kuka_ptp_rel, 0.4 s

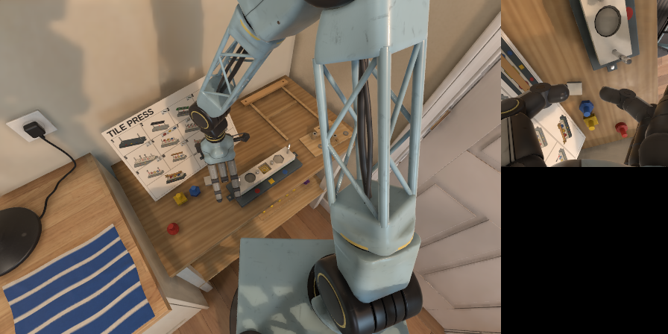R joints -19 29 23 126 -21 31 -137, 453 313 906, -3 -2 -100, -97 -25 3, 42, tips 0 -34 158, 30 125 157, 0 32 160, -30 116 165. Torso joints 510. Base. Head 1 59. Camera 9 205 1646, 52 1 -85, 2 -100 0

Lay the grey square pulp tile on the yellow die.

PTP_REL {A1 -7.00, A2 7.90, A3 -3.71, A4 -4.80, A5 -3.19, A6 -3.30, A7 3.38}
